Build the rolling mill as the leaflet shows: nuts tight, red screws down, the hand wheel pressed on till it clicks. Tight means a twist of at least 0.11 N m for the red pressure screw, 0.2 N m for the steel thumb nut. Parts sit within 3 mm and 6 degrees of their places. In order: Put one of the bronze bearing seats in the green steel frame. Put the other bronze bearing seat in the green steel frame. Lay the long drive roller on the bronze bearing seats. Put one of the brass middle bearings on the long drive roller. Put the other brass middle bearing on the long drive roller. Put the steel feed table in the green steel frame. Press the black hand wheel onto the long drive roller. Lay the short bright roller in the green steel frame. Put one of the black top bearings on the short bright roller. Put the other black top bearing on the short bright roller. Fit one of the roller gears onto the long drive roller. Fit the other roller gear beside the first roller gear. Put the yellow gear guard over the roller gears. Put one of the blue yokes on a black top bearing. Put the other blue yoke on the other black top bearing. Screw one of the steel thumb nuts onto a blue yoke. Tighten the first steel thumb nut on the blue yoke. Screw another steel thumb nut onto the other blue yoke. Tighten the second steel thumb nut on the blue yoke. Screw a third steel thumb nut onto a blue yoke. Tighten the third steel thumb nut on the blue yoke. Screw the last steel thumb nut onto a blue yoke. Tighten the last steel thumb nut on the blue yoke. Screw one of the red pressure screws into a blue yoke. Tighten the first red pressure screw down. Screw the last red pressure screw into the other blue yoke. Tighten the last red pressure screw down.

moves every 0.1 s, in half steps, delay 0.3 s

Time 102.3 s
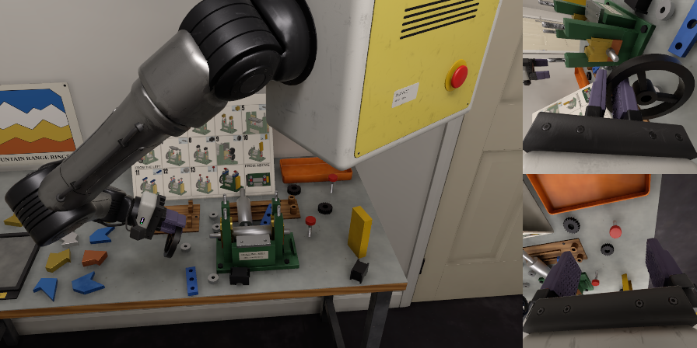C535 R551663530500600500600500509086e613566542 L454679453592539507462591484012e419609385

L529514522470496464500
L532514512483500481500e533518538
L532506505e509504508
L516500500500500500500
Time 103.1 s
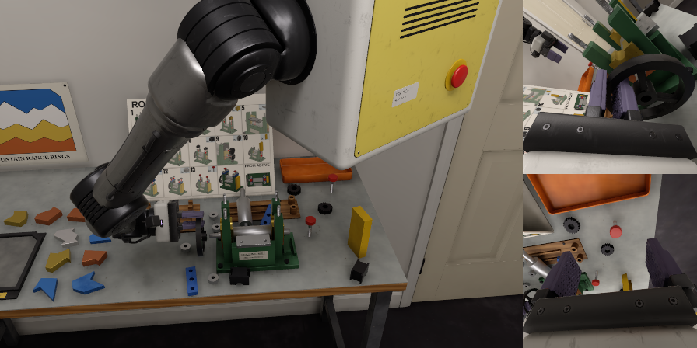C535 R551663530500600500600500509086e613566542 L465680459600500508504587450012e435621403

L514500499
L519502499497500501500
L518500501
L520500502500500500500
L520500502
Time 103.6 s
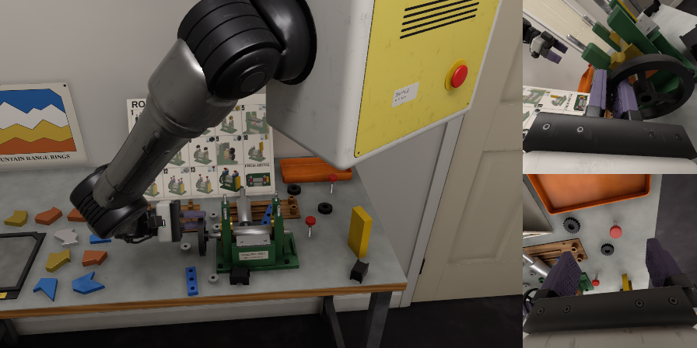C535 R551663530500600500600500509086e613566542 L466681459600500508504587450012e435621402

L520500502
L518500501
hold
hold
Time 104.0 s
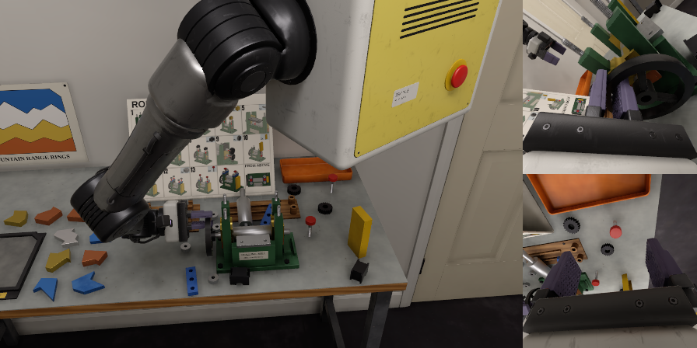C535 R551663530500600500600500509086e613566542 L470681460600500508504586450012e435622401

hold
L503500499
L498500499
L494500499
L491500499
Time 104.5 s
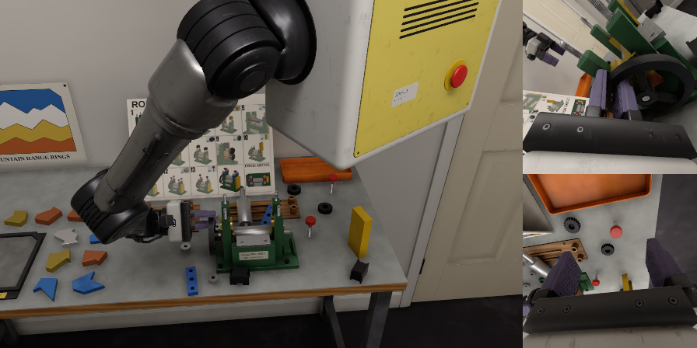C535 R550663530500600500600500509086e613566542 L472681460600500508504586450012e436622400

hold
hold
L496500500
hold
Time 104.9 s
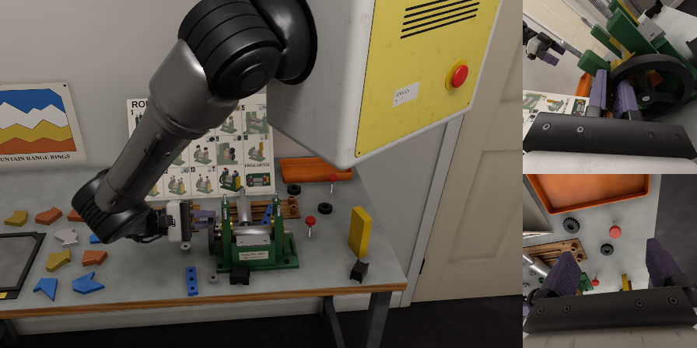C535 R551663530500600500600500509086e613566542 L471681460600500508504586450012e435622400

L496500500500500500515
L496500500500500500506
hold
hold
L496500500
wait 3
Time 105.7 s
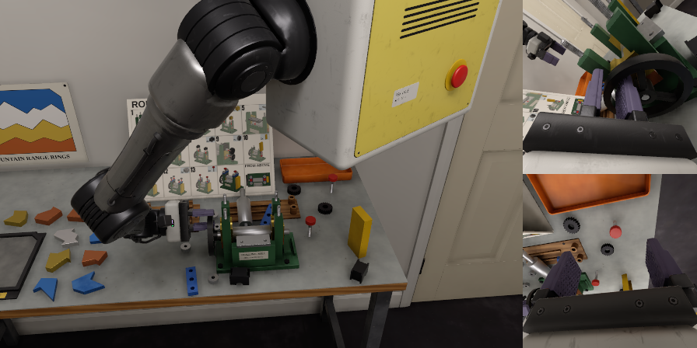C535 R551663530500600500600500509086e613566542 L471681460600500508504586450020e435622400

R486504492500500500464 L482500499
R471510483502500501500 L463500497
R447518467504500500500 L437498493502500504500
R429524454504500500500 L423496492507500511500
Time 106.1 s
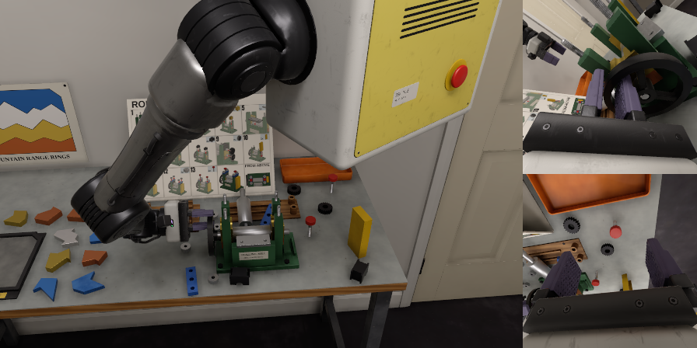C535 R550664530500600500600500509086e613566542 L470681460600500508504586450018e435622401

R414528445504500500500 L422490487518502533500e445458475
R405530440506500501500 L429484482529506554500e420438439
R401532436506500501500 L437480477535512564500
R404532435506500501500 L445480479535516567500
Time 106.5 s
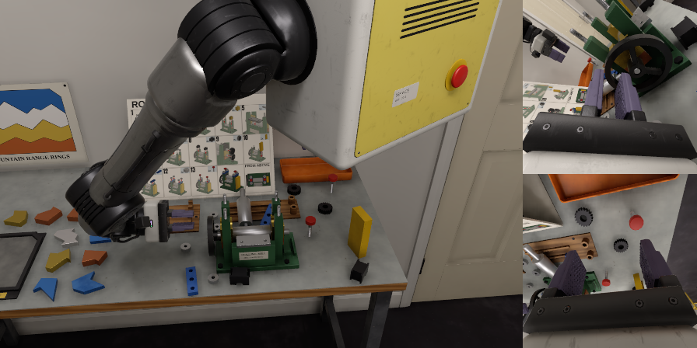C535 R538668522500600503600500509067e602572543 L456680458599507508498589454018e433620402

R404530438506500501500e390546471 L446478482533520566500
R403530439506498501500e390542462 L443478483530524564500
R402530438506498501500e395542453 L441478482526528563500
R404532438506500501500 L441476482523530564500
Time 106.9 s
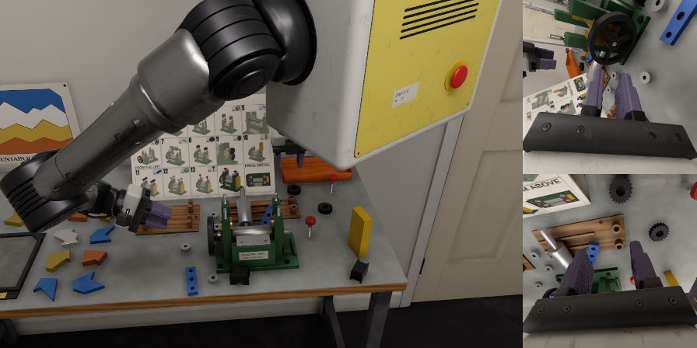C535 R516675508499600507600500509050e579584541 L443676454586551506451585480018e417605388

R417536445506500501500 L439474481518534564500
R432540454504500500500 L439474481516538565500
R463538476 L441474482509538563500
R489534491 L445474484505536559500
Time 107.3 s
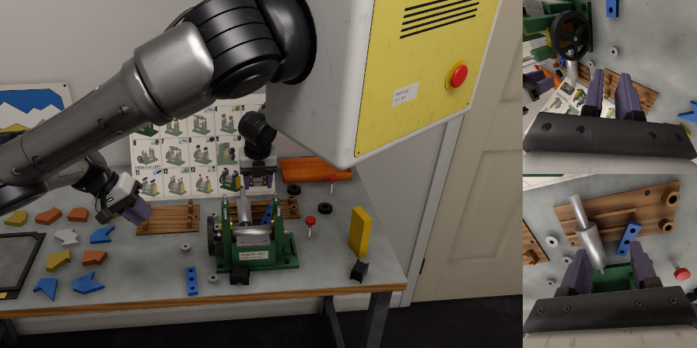C535 R495682495499599512600500509050e556593531 L430671450552585504415552509018e408591379

R502520501 L458480489502530545500
R500506500 L470486492498520531500
L484492495498510515500
hold
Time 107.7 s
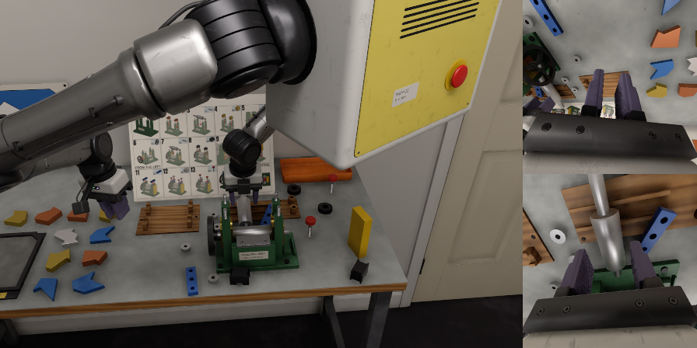C535 R488690490499599513600500509050e546600521 L418665446510599501407509537018e404582374

hold
hold
R501516503498498499500
R501532503496498500500
R502540501
